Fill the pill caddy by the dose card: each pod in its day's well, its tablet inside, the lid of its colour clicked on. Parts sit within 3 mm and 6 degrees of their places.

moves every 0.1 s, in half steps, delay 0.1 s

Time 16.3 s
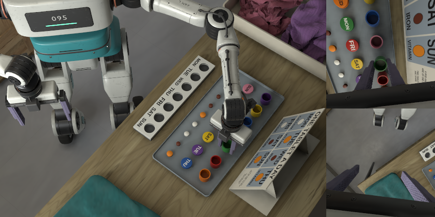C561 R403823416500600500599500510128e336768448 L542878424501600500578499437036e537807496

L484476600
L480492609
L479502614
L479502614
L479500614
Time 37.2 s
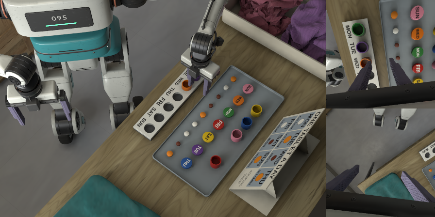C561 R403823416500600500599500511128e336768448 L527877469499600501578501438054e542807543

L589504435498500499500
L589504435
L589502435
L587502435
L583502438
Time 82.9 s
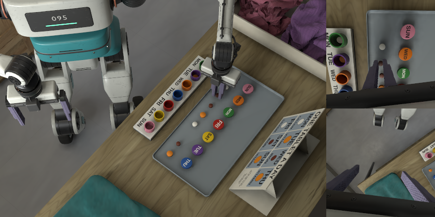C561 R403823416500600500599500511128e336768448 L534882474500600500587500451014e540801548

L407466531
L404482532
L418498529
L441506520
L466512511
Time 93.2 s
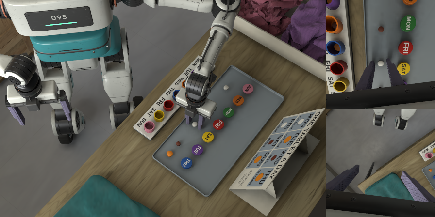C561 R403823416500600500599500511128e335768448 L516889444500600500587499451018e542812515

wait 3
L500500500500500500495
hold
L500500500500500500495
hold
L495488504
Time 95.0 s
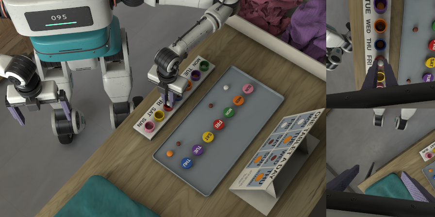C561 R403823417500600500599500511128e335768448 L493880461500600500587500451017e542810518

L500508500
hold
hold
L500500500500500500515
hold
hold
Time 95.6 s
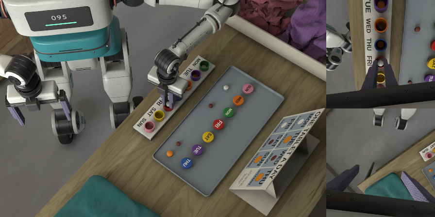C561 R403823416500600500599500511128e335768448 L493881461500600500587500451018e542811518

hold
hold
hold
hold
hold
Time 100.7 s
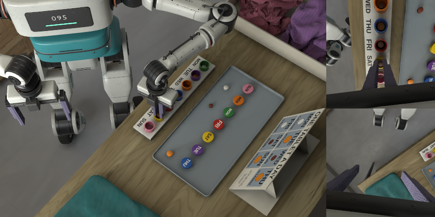C561 R403823417500600500599500511128e336768448 L485881451500600500587500451014e539814503

hold
hold
hold
hold
hold
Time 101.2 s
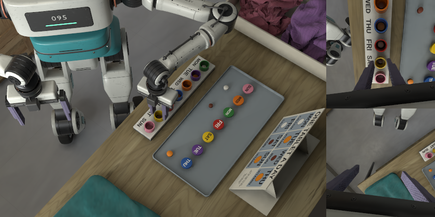C561 R403823416500600500599500511128e336768448 L485881451500600500587500451038e539814503

hold
L506490477e498492489
L513482451e490492472
L521490422e485498458
L524504403e476504446
L525512394
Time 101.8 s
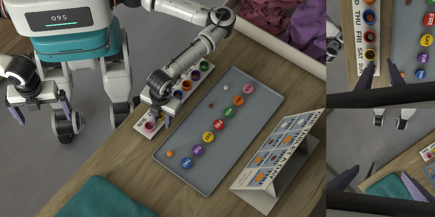C561 R403823416500600500599500511128e336768448 L490879432500600501587501451038e535813494

L526516397
L521518418
L516514443
L508506470
L502502489
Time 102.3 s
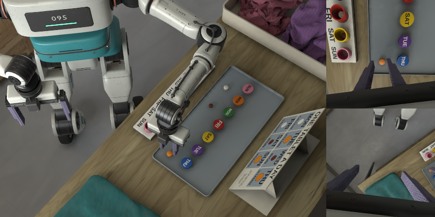C561 R403823416500600500599500511128e336768448 L494882416500600500587500451038e528815483

hold
hold
L500516500
L500530500
L500530500
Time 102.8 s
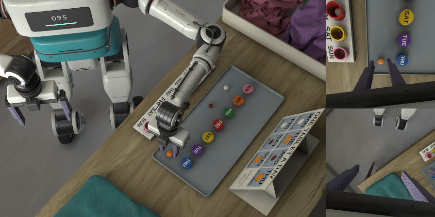C561 R403823417500600500599500511128e336768448 L494886416500600500587500451038e528817483

L501522498
L500512500
hold
hold
hold
L500500500500500500483
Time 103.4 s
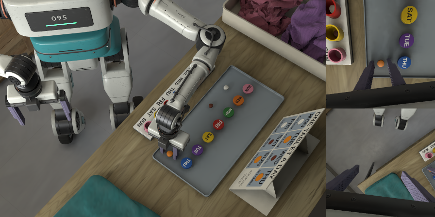C561 R403823416500600500599500511128e336768448 L494889416500600500587500451038e528818483

hold
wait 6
L500500500500500500495
hold
hold
hold
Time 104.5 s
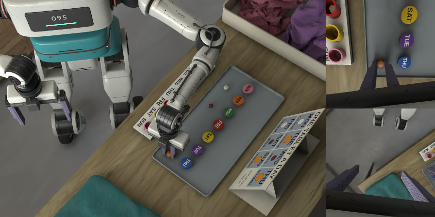C561 R403823416500600500599500511128e336768448 L494889416500600500587500451020e528818483

hold
L500500500500500500505
L497488505
L489466517
L473450537
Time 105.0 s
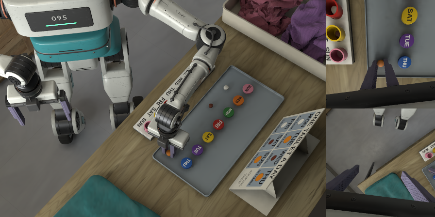C561 R403823416500600500599500511128e336768448 L493885418500600500587500451020e529817484

L453450563e517478521
L443466577
L441482581
L450496568
L465506549
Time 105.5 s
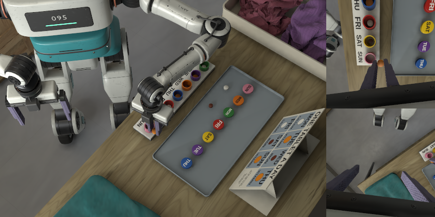C561 R403823417500600500599500511128e336768448 L479877436501600499587499451020e533814489

L481512528
L492518512
L498516503
L498508499
hold
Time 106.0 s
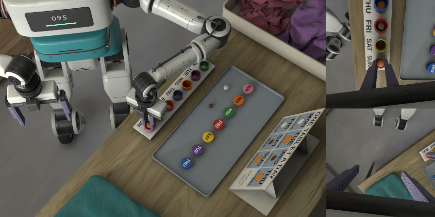C561 R403823417500600500599500511128e336768448 L477881440500600500587500451020e533815490

hold
hold
L500500500500500500536
hold
hold
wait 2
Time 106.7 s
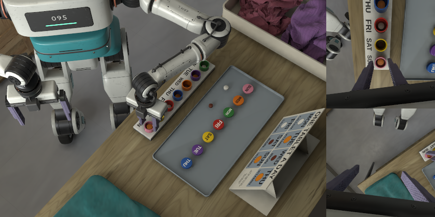C561 R403823416500600500599500511128e336768448 L477881440500600500587500451056e533815490

hold
hold
hold
L523490506
L548482511
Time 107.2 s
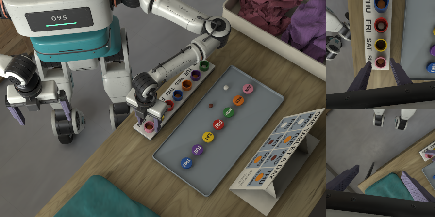C561 R403823416500600500599500511128e336768448 L478880440500600500587500451056e534815491

L578486516500496500500
L598496522500492500500
L609500525500492500500
L611502524500492500500
L611504524500490500500
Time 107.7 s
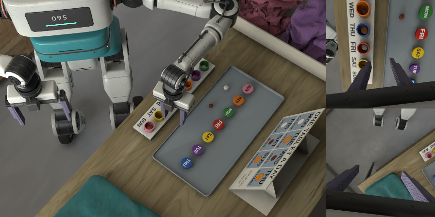C561 R403823417500600500599500511128e335768448 L507878447500600500590500457056e541811512

L609506525501490498500
L609510525501492498500
L609512525500492500500
L608512522498490499500
L601512522499490497500
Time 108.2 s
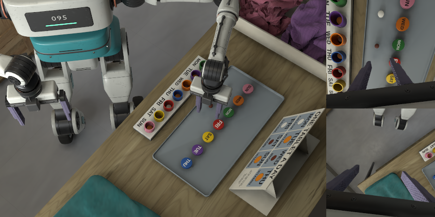C561 R403823417500600500599500511128e335768448 L537881453499600499594500465056e543808527

L580510517
L556508513
L529504507
hold
hold
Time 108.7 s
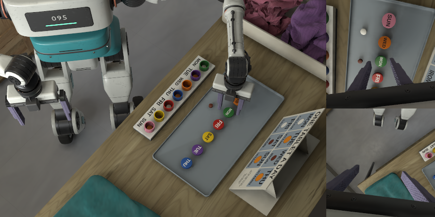C561 R403823417500600500599500511128e335768448 L547883456500600500594500466056e543807531

L500500500
L501502498
L501512498
L499524497
L498524499
L500516500
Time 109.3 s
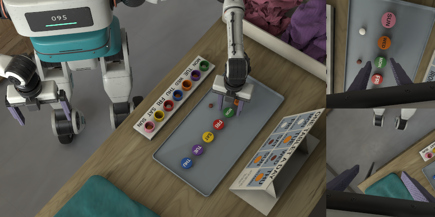C561 R403823416500600500599500511128e336768448 L547886455500600500594500467056e543808530

L500508500
hold
hold
hold
L500500500500500500460
L500500500500500500460
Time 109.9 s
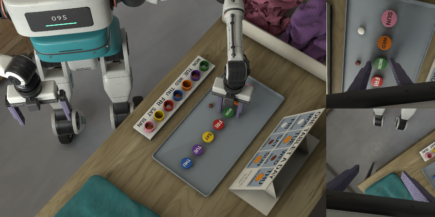C561 R403823417500600500599500511128e336768448 L547887455500600500594500466056e543808530

L500500500500500500460
L500500500500500500460
L500500500500500500490
L500500500500500500490
L498486503500500500490
L494464513
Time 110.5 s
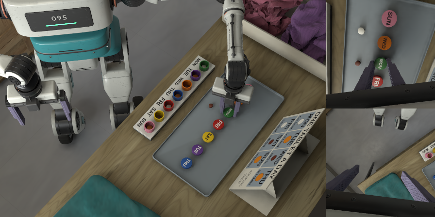C561 R403823416500600500599500511128e336768448 L547885456500600500594499466037e543807530

L485452536
L472456570e495478572
L461466594e485480594
L456474601
L455480602
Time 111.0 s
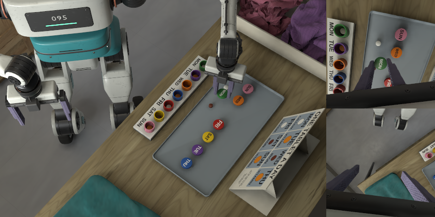C561 R403823417500600500599500511128e336768448 L539876474501600499594498466037e540802550

L456486605
L458494602
L461498594e446482587
L469502575e452492569
L477506552
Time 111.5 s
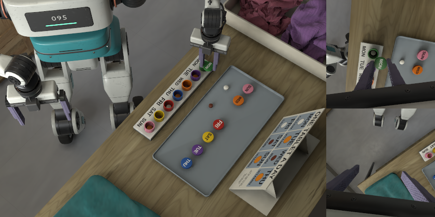C561 R403823417500600500599500511128e336768448 L528874500501600499594499467037e526796575

L487510530
L495512511502500501500
L501510503
hold
hold
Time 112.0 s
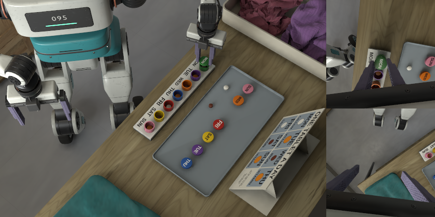C561 R403823417500600500599500511128e336768448 L527876504500600500594500467037e524796578

hold
L501508498
L501516498
L501518498
L500518500
L498522499
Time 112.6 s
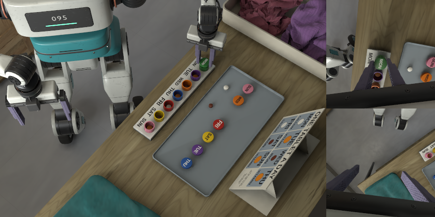C561 R403823417500600500599500511128e336768448 L527880503500600500594500467037e525795577

L500524500
L500524500
hold
hold
hold
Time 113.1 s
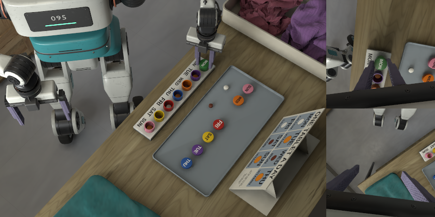C561 R402823417500600500599500511128e336768448 L527881503501600500594499467037e525795576

L500500500
L500486500e497504505
L500484500e498506503
hold
hold
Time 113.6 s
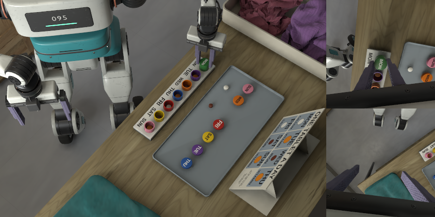C561 R403823417500600500599500511128e336768448 L527879503500600500594500467037e525796577

hold
hold
L500508500
L500516500
L500512500
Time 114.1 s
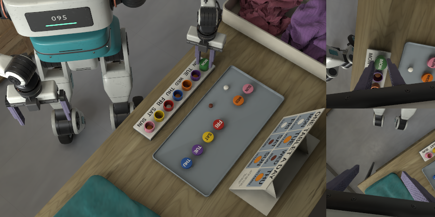C561 R403823416500600500599500511128e336768448 L527881503500600500594500467037e525796576

hold
hold
L500502500500500500519
hold
hold
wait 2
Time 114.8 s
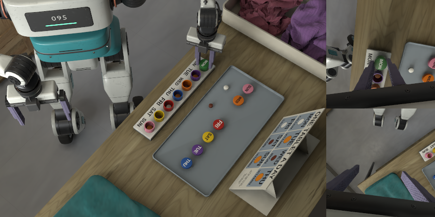C561 R403823416500600500599500511128e336768448 L527881503500600500594500467057e525796576

hold
hold
hold
L501478496
L498458484
L493464450
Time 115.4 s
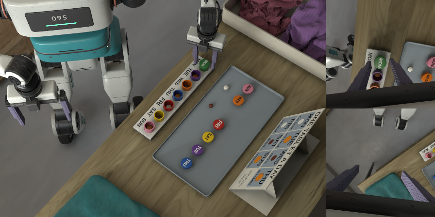C561 R403823417500600500599500511128e336768448 L527877502500600500594500467056e526796576

L492484415
L490498397e564528394
L488504396e555532390
L488504396
L490506397
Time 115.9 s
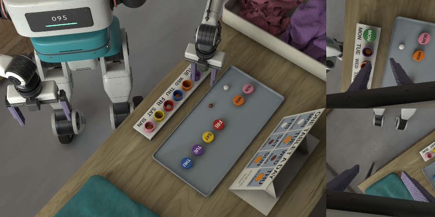C561 R403823417500600500599500511128e336768448 L524875473500600500594500467056e540802549

L490508397
L490510397
L490512397
L490514397
L489516398e488518400
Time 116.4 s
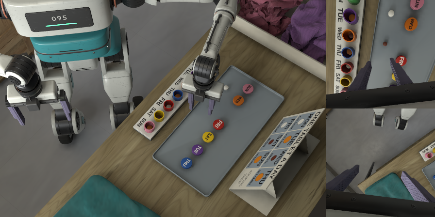C561 R403823416500600500599500511128e336768448 L521879445500600501594501467056e543810519

L490516397
L491514398
L490514407
L494510426
L496506449
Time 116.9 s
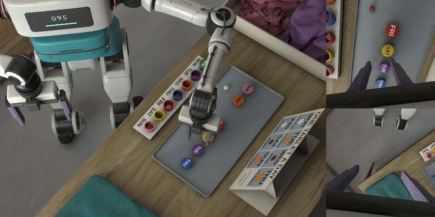C561 R403823416500600500599500511128e336768448 L518882422500600501594501467056e535814495

L501502474
hold
L501500498
hold
L500504500
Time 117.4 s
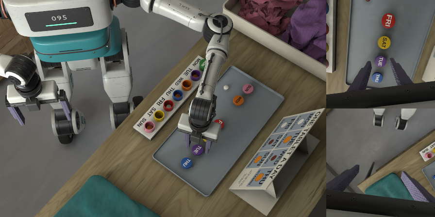C561 R403823417500600500599500511128e336768448 L518882419500600500594500467056e534815492

L500514500
L500522500
L500522500
L500516500
L500510500
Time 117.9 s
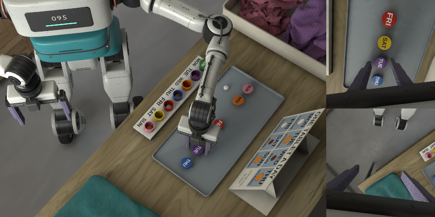C561 R403823416500600500599500511128e336768448 L518887419500600500594500467056e534816492

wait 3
L500498500500500500460
L500498500500500500460
L500500500500500500460
hold
hold
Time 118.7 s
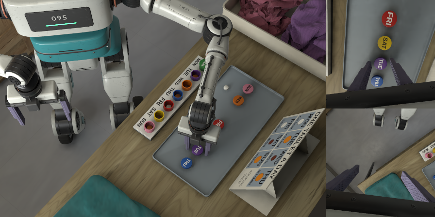C561 R403823416500600500599500511128e336768448 L518887419500600500594500467038e534816492

L500500500500500500462
hold
hold
L499488504
L499466512
L500456536
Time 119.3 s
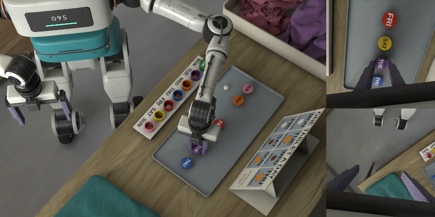C561 R403823416500600500599500511128e336768448 L518883421500600499594499466037e535815494

L500464575e530478566
L501474599e535476591
L502478608
L500480608
L500484608
